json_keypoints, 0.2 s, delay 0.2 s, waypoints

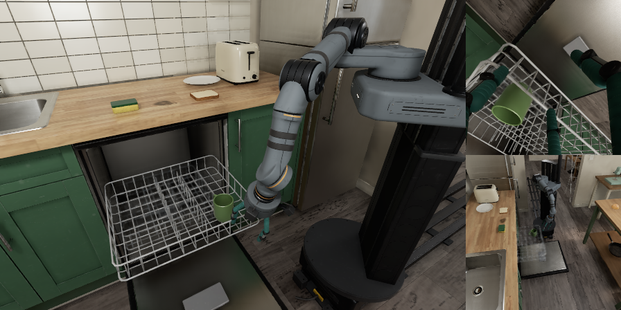R 429 289 603, 25 -26 -93, -66 67 -36, 104. Base. Camera 303 876 1233, 26 -82 -51, -96 -29 -2
{"arm": {"points": [399.6, 320.0, 715.5, 470.0, 247.7, 625.6, 388.4, 330.5, 581.2]}, "base": [0.0, 0.0, 0.000]}

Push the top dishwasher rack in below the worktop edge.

{"arm": {"points": [405.2, 312.9, 671.3, 476.9, 239.7, 583.2, 395.5, 321.6, 536.8]}, "base": [-0.1, 0.0, 0.000]}
